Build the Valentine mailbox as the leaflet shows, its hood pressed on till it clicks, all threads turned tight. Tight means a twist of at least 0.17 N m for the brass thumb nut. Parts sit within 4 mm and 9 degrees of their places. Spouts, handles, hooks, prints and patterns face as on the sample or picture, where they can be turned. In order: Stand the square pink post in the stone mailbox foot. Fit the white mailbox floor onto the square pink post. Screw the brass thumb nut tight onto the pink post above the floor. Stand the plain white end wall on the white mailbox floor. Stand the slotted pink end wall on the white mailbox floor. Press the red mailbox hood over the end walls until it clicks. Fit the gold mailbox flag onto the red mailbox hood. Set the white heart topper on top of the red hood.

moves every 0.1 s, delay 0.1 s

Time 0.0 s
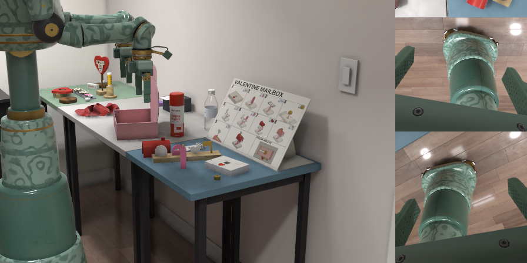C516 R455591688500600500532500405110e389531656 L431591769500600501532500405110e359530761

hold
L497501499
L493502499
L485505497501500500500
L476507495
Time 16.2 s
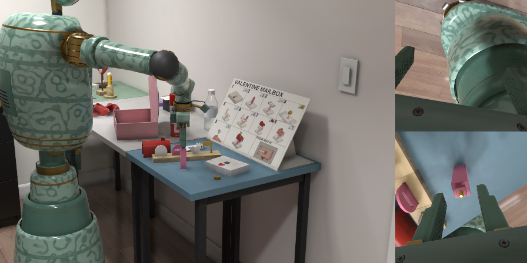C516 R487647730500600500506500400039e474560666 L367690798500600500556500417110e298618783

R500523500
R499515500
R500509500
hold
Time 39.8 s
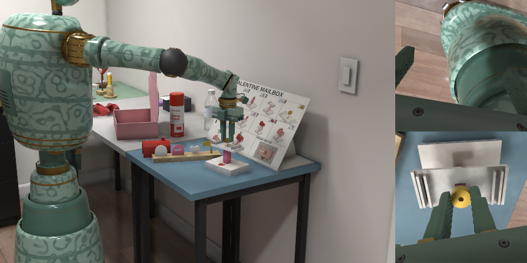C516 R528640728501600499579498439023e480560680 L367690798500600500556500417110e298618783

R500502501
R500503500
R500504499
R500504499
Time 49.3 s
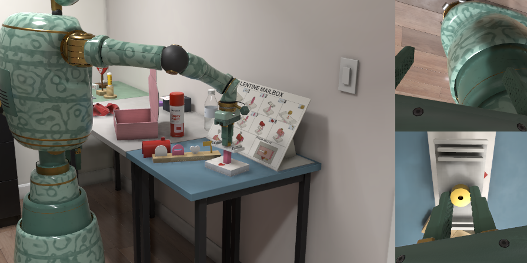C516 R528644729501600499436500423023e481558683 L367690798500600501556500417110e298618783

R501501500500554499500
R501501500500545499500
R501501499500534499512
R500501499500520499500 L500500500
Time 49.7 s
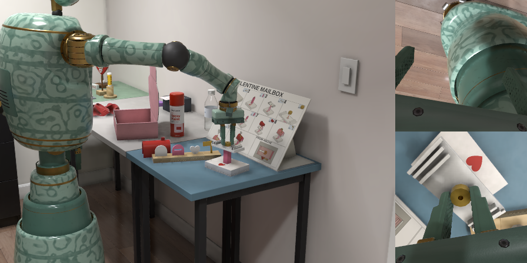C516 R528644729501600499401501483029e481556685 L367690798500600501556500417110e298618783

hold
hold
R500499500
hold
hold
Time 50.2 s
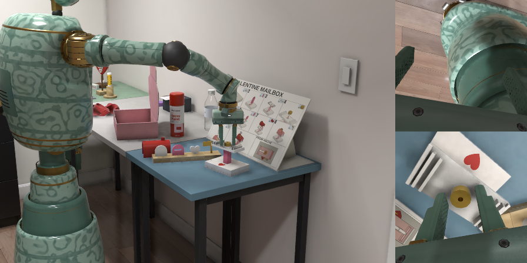C516 R528644728502600499400501495035e481555685 L367690798500600500556500417110e298618783

R500499500500488500500
R500499500500474500500e500500500
R500500500500460500500
R500499500500451501500
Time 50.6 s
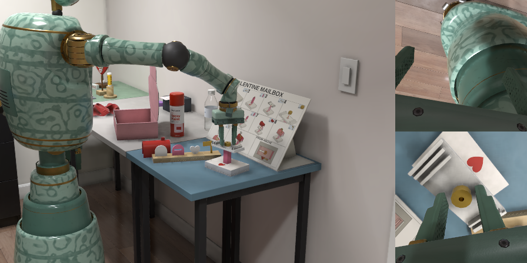C516 R529644728502600499404501470035e481556685 L367690798500600500556500417110e298618783

R499500500499446501500
R499500500499445500500
R500500500500445500500
R500499500500445501500e499503498
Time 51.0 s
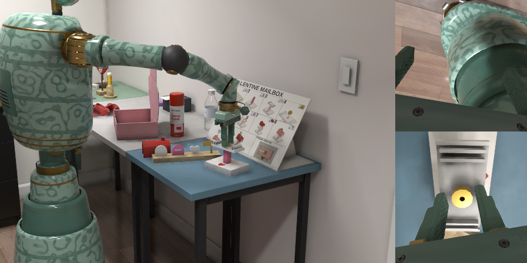C516 R528644729502600499452500412035e481558683 L367690798500600500556500417110e298618783

R500499500500445501500
R500499500499445500500
R500500499499445500500
R499500500500445501500
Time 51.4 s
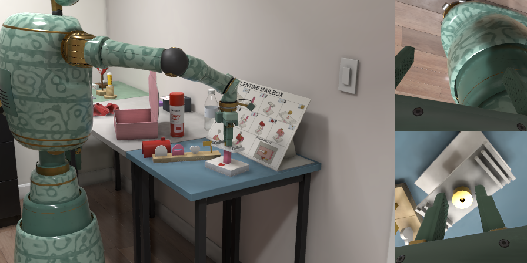C516 R528644728502600499538498408035e480561682 L367690798500600500556501417110e298618783

R500499500500445501500e499503499
R500500500499445500500
R500499500499445500500
R499500500499445501500
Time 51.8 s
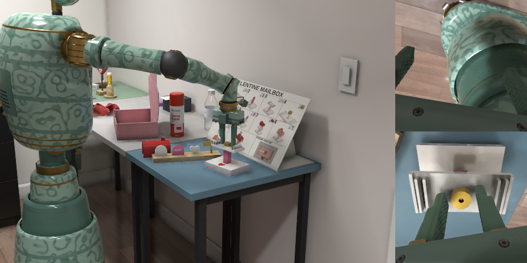C516 R528644729501600498593498463035e480563682 L367690798500600500556500417110e298618783

R500499500500445501500
R500500500500445500500e499502498
R500499499500445500500
R500499500500445500500
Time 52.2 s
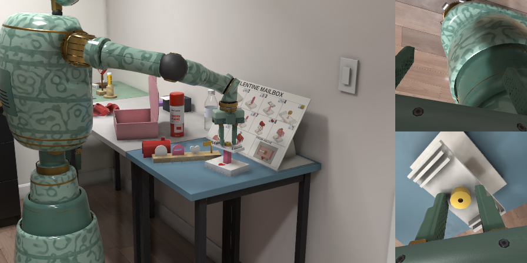C516 R528644729501600499595499530035e480564681 L367690798500600500556501417110e298618783

R500500500500444500500
R499500500499445500500
R499499500499445500500
R500499500499445501500e500501501
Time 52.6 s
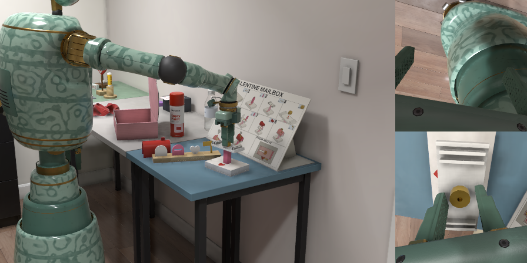C516 R528644729502600499544501590035e479566680 L367690798500600500556501417110e298618783

R500500499500445501500
R500500500500446500500
R500500500500454500500
R500499500500464500500
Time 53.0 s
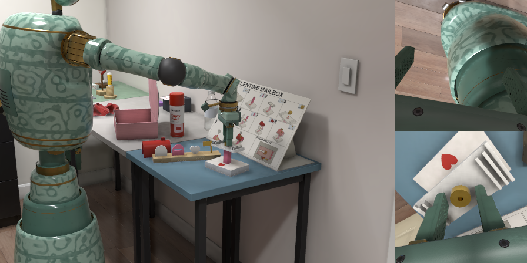C516 R528644728502600499469502595035e479567680 L367690798500600500556501417110e298618783

R500499500500475500500
R499500500499484500465
hold
hold
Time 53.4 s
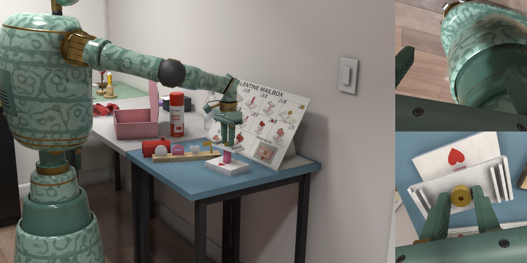C516 R528644728502600498440503580023e478569680 L367690798500600500556501417110e298618783

R500499500
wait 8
R500498500501512500500
R500498500501526500500e501495500
R500499500501540499500
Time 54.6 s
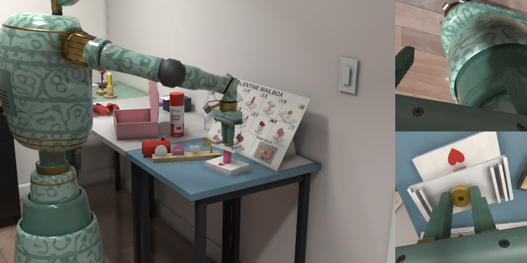C516 R528644728501600499449502586023e479568680 L367690798500600500556501417110e298618783

R500499501500550499500
R500499501500555499500
R500499501501554499500
R500499501501541499500
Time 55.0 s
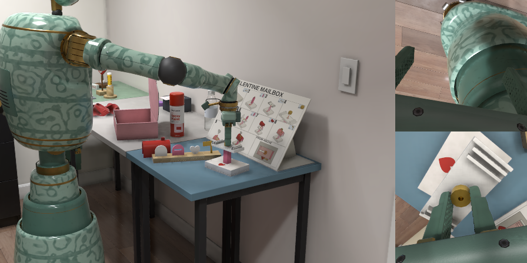C516 R528644728501600498509502600023e479567681 L367690798500600501556501417110e298618783

R500499501501527499500e501495500
R501499501501520499500
R501499501501519499500
R501499501501518499500
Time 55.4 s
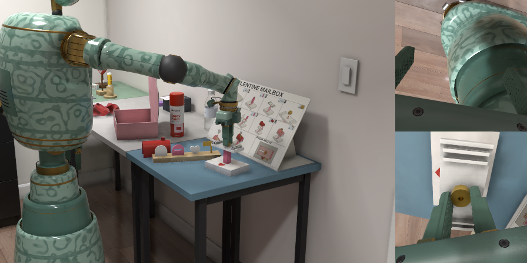C516 R528644728500600498556502583023e479565681 L367690798500600501556501417110e298618783

R501499501501521499500
R501499501501533498500
R501499501501547498500
R501499501501555498500
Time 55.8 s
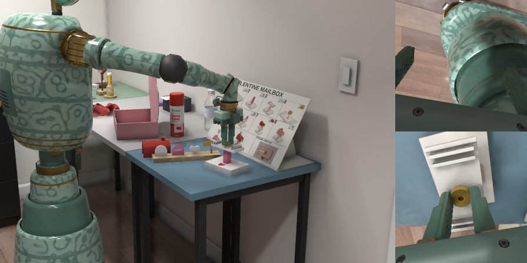C516 R528644728500600498579501562023e479565681 L367690798500600501556501417110e298618783

R501499502501556498500e501493500
R501499501501555498500
R501499501501554498500
R501499501501541498500
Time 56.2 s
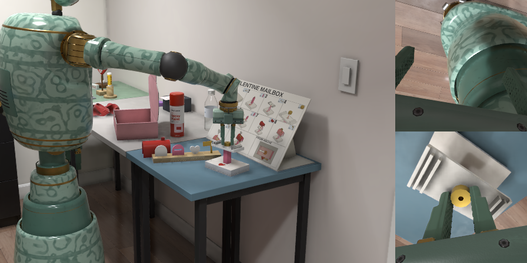C516 R528644728500600498599500487023e480563682 L367690798500600501556501417110e298618783

R501499501500528498500
R501499500500520499500
R501499500500519499500
R501499500500518499500
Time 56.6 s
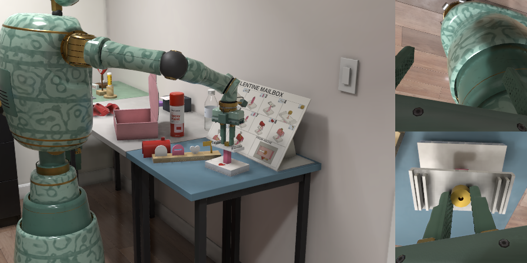C516 R528644728500600498582499443023e480562682 L367690798500600500556500417110e298618783

R501499500500520499500
R501499500500533499500e501493502
R501499500500547498500
R501499500500554498500
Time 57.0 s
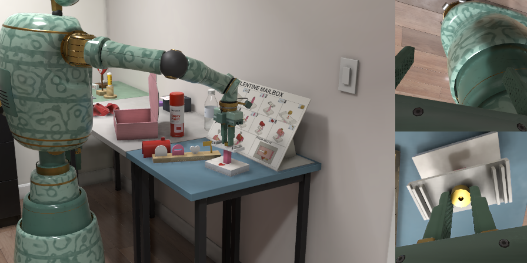C516 R528644728500600499551499414023e480560683 L367690798500600500556500417110e298618783

R501500500500556498500
R501500500501556499500
R501500500501556499500
R501500500501556499500e501492502
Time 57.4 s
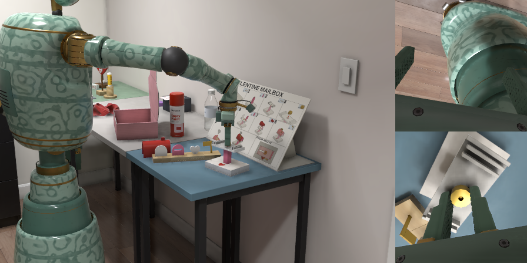C516 R528644729501600499482499402023e481559683 L367690798500600500556500417110e298618783

R500500500500556498500
R500500500500556498500
R500500500500554499500
R501500500501546499500
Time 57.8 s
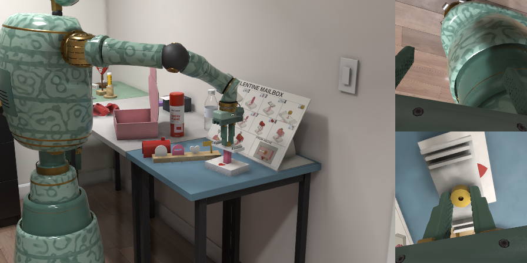C516 R528644728501600498417500444023e481557684 L367690798500600500556500417110e298618783

R500500500501534499512
R500500500500520499500
hold
hold
